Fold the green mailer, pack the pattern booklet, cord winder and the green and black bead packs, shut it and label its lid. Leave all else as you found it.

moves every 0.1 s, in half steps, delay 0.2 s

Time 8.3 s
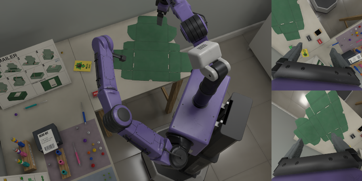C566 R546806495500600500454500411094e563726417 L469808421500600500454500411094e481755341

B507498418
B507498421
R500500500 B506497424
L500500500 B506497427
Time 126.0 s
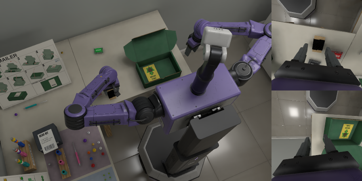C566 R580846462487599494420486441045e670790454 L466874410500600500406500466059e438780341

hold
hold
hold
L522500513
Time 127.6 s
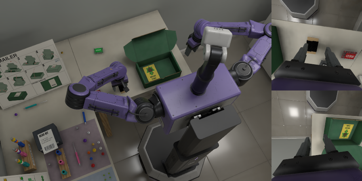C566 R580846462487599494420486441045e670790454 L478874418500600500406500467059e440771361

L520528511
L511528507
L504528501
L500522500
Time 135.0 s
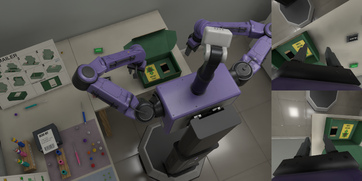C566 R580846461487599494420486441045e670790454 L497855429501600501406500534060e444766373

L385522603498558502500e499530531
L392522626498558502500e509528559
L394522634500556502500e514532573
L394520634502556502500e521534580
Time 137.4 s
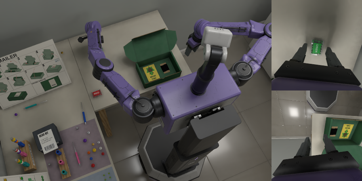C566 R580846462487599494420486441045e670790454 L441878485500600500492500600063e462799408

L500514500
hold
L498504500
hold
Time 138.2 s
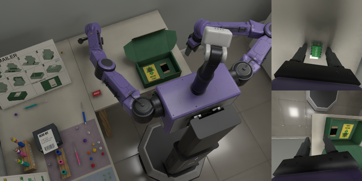C566 R580846462487599494420486441045e670790454 L440881485500600500492500600049e464801408

L500500500500500500490
L500500500500500500490
L500500500500500500490
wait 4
L500476500
L503450497500496500500
L517420477500476500500e444440457
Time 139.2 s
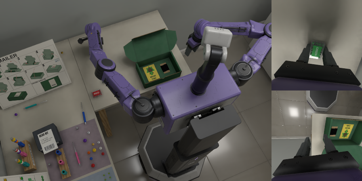C566 R580846462487599494420486441045e670790454 L440881485500600500492500600042e464800408

L539408453500454500500e429418433
L565420418500438500500e419410406
L586444390498430500500e428412398
L602464373498428498500e441426399
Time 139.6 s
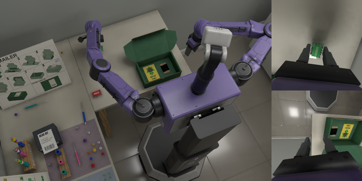C566 R580846462487599494420486441045e670790454 L444869481499600501477499597042e453788399

L608474366497426497500e454436402
L608476366497426495500e465446408
L608476364497426497500e474456416
L608476366498426498500e481462422
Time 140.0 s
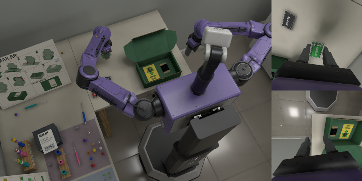C566 R580846462487599494420486441045e670790454 L460862462499600501441498581042e444777382

L608474366498428498500e486468427
L609474369498426498500e492468437
L613476380497426497500e501466459
L625484425496426499500e522452521
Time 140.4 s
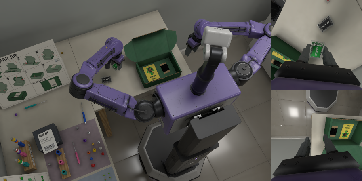C566 R580846462487599494420486441045e670790454 L477858440499600501413499550042e441771369

L638490479496426499500e550442587
L646498533498428500500e580440637
L649504566498426500500e603448652
L650506583500426498500e619462647
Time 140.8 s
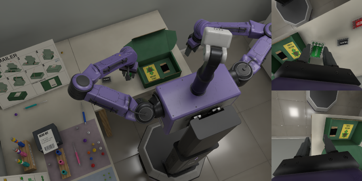C566 R580846461487599495420486441045e670790454 L497855429499600500401499510042e448762378

L644506581502430498500e623476628
L606504558503450497500
L562502532
hold
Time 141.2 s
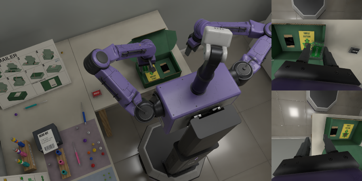C566 R580846462487599494420486441045e670790454 L520856442499600499404498471042e466757400

hold
L500500500
hold
L502504500
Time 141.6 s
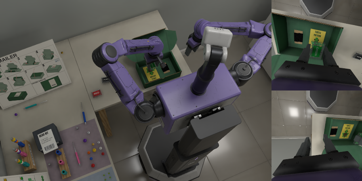C566 R580846461487599494420486441045e670790454 L525856444500600500407500463042e468757402

L499512504
L499534504
L497562503
L500584502e513544536
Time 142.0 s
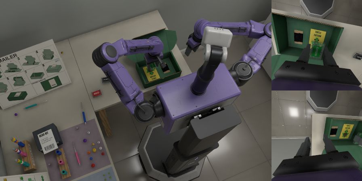C566 R580846462487599494420486441045e670790454 L525857445500600500407500464042e469758403

L500596500e512554538
L500586498e511550533
L500562498e509536523
L500538500e507522514
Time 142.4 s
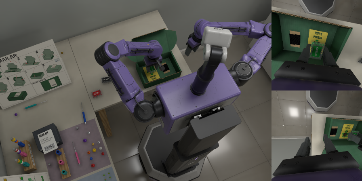C566 R580846462487599494420486441045e670790454 L525871445500600499407500464042e471765409

L500524500e506516510
L500516500e505512507
hold
L500502500500500500515
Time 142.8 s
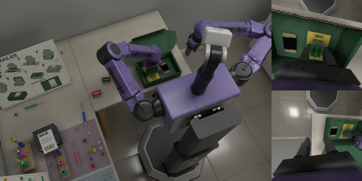C566 R580846462487599494420486441045e670790454 L525878445500600500407500464042e472768411

hold
hold
hold
hold
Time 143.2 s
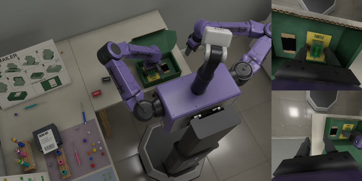C566 R580846462487599494420486441045e670790454 L525878445500600500407500464057e472769411

hold
L500468500
L500434500
L500406500e485448466
L495400497500506500500e479450458
L467406493500534500500e453468442
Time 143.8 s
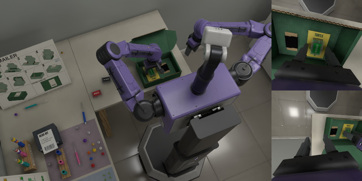C566 R580846462487599494420486441045e670790454 L525870445500600500407500464057e471763408

L429418488500564500500e425488424
L387444481500588500500e399516404
L358470476498600500503e389540391
L341494471498604502500e392556380
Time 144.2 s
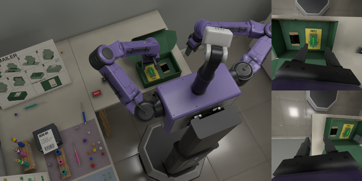C566 R580846462487599494420486441045e670790454 L517856444500600501400501490057e460760396

L333506469500604502500e407564375
L333520469500604502500e423570376
L335532469500604502500e440572382
L335542469500604502500e456574394
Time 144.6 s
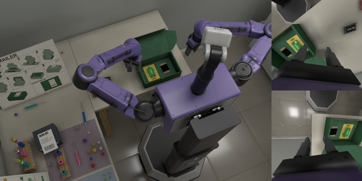C566 R580846462487599494420486441045e670790454 L490856439501600501412501547060e444770376

L341552471500604502503
L366578474500604502500
L400600478500598502500
L442586485499572504500
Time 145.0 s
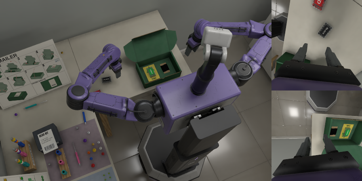C566 R580846461487599494420486441045e670790454 L465863435501600501453500588063e438781360

L471552493
hold
hold
hold
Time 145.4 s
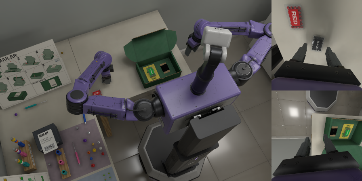C566 R580846462487599494420486441045e670790454 L458874433500600500482500598063e437785360

hold
hold
L491510496500492500500
L481520494500484500500
L481526494500484500500
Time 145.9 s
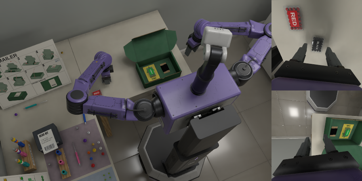C566 R580846462487599494420486441045e670790454 L458875433499600500481500598063e437785360

L489528495
L496526499
L500522500
L500514500
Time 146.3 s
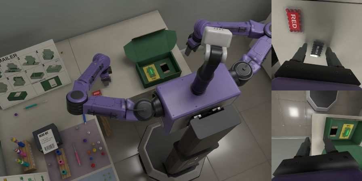C566 R580846462487599494420486441045e670790454 L455879432500600500475500597063e437786360

hold
hold
hold
L500500500500500500460
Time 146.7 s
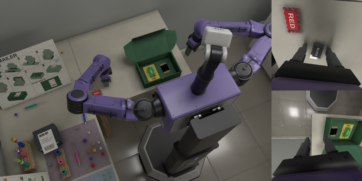C566 R580846462487599494420486441045e670790454 L455881432500600500475500597063e437786361

L500500500500500500460
L500500500500500500460
L500500500500500500490
L500500500500500500490
L500500500500500500490
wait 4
L500476500
L504450501500496500500
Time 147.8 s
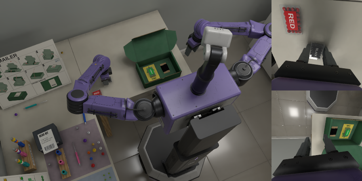C566 R580846462487599494420486441045e670790454 L455881432500600500475500597042e437786361

L523420505500476500500e500480482
L549404509500454500500e502474492
L584410519500438500500
L613426525498430500500
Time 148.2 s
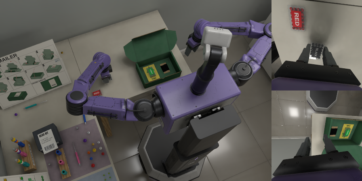C566 R580846461487599494420486441045e670790454 L458870433499600500464499593042e437784358

L635440530498426500500
L642450532498426500500e532442593
L647460531500426498500e543442600
L649470529500426498500e556444607
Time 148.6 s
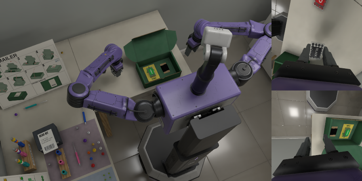C566 R580846462487599494420486441045e670790454 L478859438499600500430499572042e440775369

L651482532500426498500e569446612
L653494532500426498500e583452615
L655500532500426498500e596458614
L655504532500426498500e607462608
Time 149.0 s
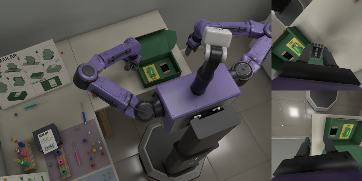C566 R580846461487599494420486441045e670790454 L502855443499600500407499537042e451766387

L657504533502426498500e617468600
L655504532502426498500e625474591
L655502532502426498500e634480581
L649502531500430498500e631486566
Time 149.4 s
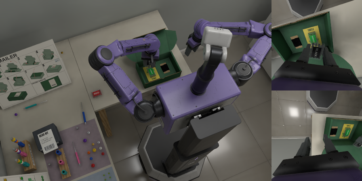C566 R580846462487599494420486441045e670790454 L527856449499600500400499496042e469760405

L608502522500450498500
L561502513500472498500
hold
hold
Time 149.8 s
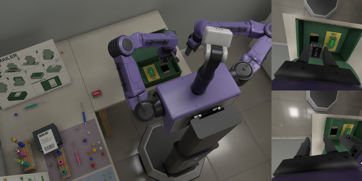C566 R580846462487599494420486441045e670790454 L546857453499600499406499465042e487758413

L500500500
hold
L502502500
L502510502
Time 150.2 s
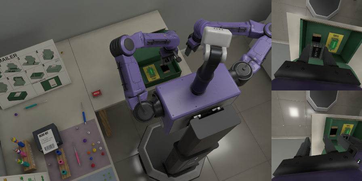C566 R580846462487599494420486441045e670790454 L547857453500600500407500463042e487758413

L499530504
L497558503
L500582502e513546525
L500598500e514554528
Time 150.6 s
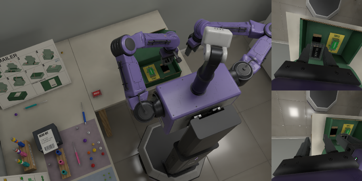C566 R580846461487599494420486441045e670790454 L547861453500600499407500463042e488760415

L500586500e513550523
L498562498e511536517
L500538498
L500524500
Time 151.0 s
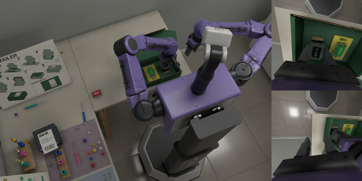C566 R580846462487599494420486441045e670790454 L547875453500600499407499463042e491768419

L500516500
hold
L500504500502500500515
hold
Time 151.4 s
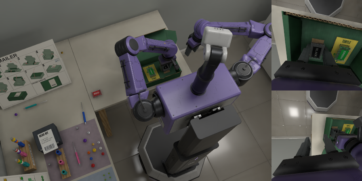C566 R580846462487599494420486441045e670790454 L547878453500600499407500463042e491770420

hold
hold
hold
hold
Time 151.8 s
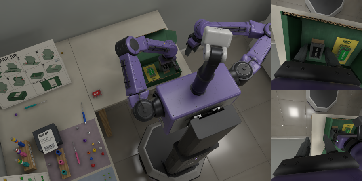C566 R580846462487599494420486441045e670790454 L547878453500600500407500463057e492770420

R494486538488478508500 L500466500
R486472573474456515500 L500434500e484464482
R473462603464438525500 L500408500e477450474
R459464610462432531500 L496402499498504498500
R445468609463432537500e412518556 L477398495494520488500
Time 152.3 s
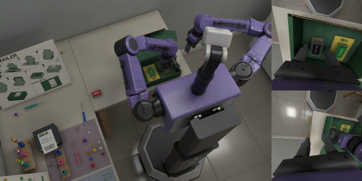C566 R578843470483597481434474430045e667790457 L547870453500600501407500463057e490765418

R438470605464434541500e390522560 L450400487489538477500
R434472602465438546500e373528556 L415420477487552468500
R434474596469444546500 L384442468487556464497e343542414
R450484569478460536500 L365462462490558461500e346556398
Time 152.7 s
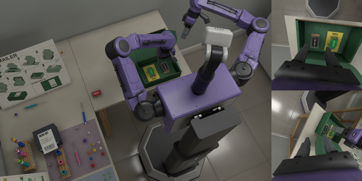C566 R570837488476585453472447420045e651793466 L541854452509600496403508479057e475762409

L356470458493558459500e363566388
R491498512 L354472457495560458500e383568382
L354472455499558457497e407564385
L354472455502558455500e426560389
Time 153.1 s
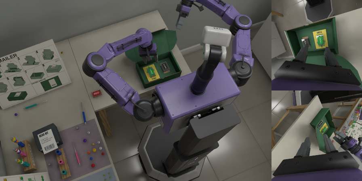C566 R563835497473575440495437423045e637795470 L518848446528595486405530510054e451771392

L353472461504556454500e447552406
L361476491507554452500
L375478529509552451497
L403484577511550449500
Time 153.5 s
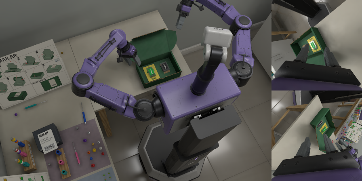C566 R563835497473576440495437423045e637795470 L495843440545586476424551539051e441780376

L434490612515548450500
L459496618516540454500
L473500603515532462500
L481500586513524468500
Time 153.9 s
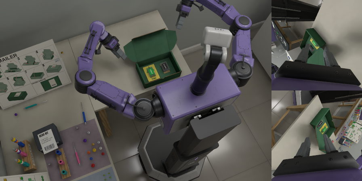C566 R563835497473576440495437423045e637795470 L481840454560573467454565560048e447785390

L483498574510520472497
L488500555509514479500
L495504532507508489500
L499504514
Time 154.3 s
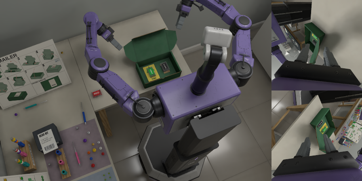C566 R563835497473576440495437422045e637795470 L478840467568564463474568568048e461791407

hold
hold
hold
hold
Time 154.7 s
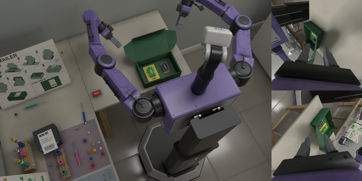C566 R563835497473576440495437423045e637795470 L477840469568563463476567570045e464793410

hold
hold
hold
R497518485498498502500 L519516490
R492538472498498502495 L536530484498500502495e471506475
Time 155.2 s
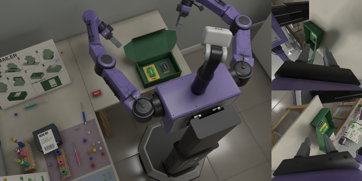C566 R563835497473576440495437423045e637795470 L477840469568563463475567570045e464793410

R488550461498498502500 L546540477
R486550460498500502491 L546540476498500500488
R486546460 L543540475500500500500
R485542464500500500500 L540536476
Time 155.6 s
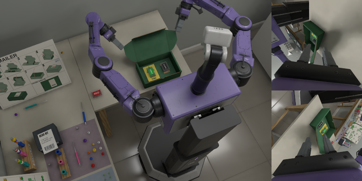C566 R562841493473575439496436423032e639799469 L483845466568563462475568569032e459794405

R489530475 L528526484
R493516486
hold
R500502498500500500492 L500500500500500500492
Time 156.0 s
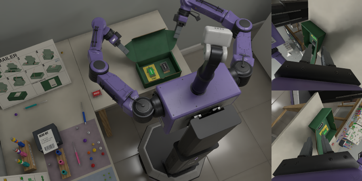C566 R560847488473574439496436423032e640801469 L489850463568563462475568569032e456795402

L500500500
hold
hold
hold
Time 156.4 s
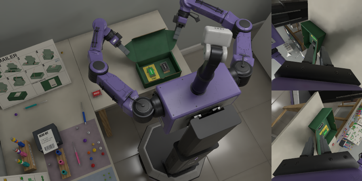C566 R560848487473575439496436423024e640801469 L489851463568563462475568569024e456795402

hold
R500500500500500500476 L500500500500500500476
hold
hold
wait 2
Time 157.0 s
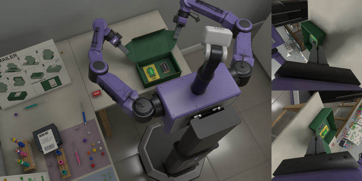C566 R560848487473575439496436423006e640801469 L489851463568563462475568569006e456795402

hold
R497494493510512492500 L506490493500482516500
R497488485520526484500 L509482486500464535500
R497482479529536480500 L515474479502448548500
R497480475531542478500e550474487 L518472475503440552500e444438412
R495482478534546477500e544472487 L521474480507436553500
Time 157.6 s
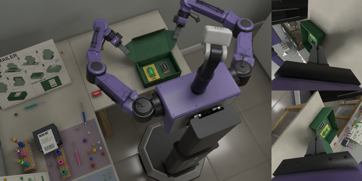C566 R559847487473580446486441420006e645799468 L490849462564570470460564565006e450789395

R489486483536550477500e531472490 L523478487509434553500
R487488485539554480500e525466491 L526480492513432550500
R485488484541554482500e515468495 L528482494516430549500
R481492492542554487500e504472499 L526488502519430545500
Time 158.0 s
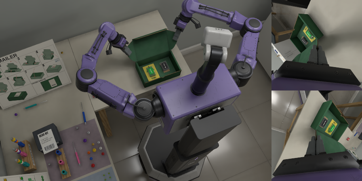C566 R559844483473592471458461418006e651794466 L493845459546588493422544545006e444779382

R477496501541552491500 L524492513521430542500
R475500509542552497500 L522496521527432537500
R475502513543550499500 L519500525529432533500e536434522
R471506518543554501500 L518504531530434529500e545442539
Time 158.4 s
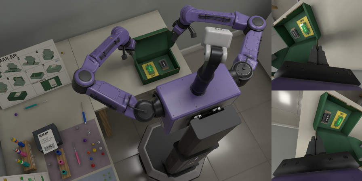C566 R556843482476597501432484429006e651789466 L497843459520597517402518512006e446768380

R468510524540556503500 L514508538531436525500e556448553
R463512527539558507500 L511512543532438523500e566452564
R462514533541556511500 L508516549536442522500e576460572
R463522545547546517500 L499522559545452520500e570478571
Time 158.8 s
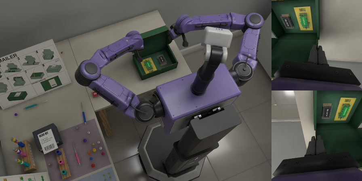C566 R551844485481593531413498451006e644786468 L500844464494593536403503476006e454759387

R466528562552532522500 L491530570553466520500e559502568
R470534569558514525500 L482536572559486521500e539528562
R477538569560500524500 L479540567560500524500e524548557
R483536558555490518500 L477540556554510524500
